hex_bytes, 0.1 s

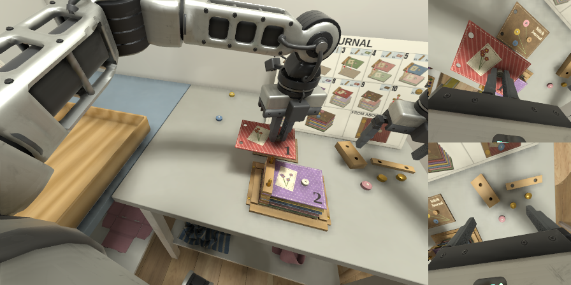R 421 332 302, 4 99 13, 95 0 -32, 110. L 149 301 315, 0 100 0, 100 0 8, 14. Base. Head 25 46. Camera 438, 0 72 70, 100 0 0

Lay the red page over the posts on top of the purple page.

88290D8327FB82580800B7148E181F7F4809819FF5800800800800800
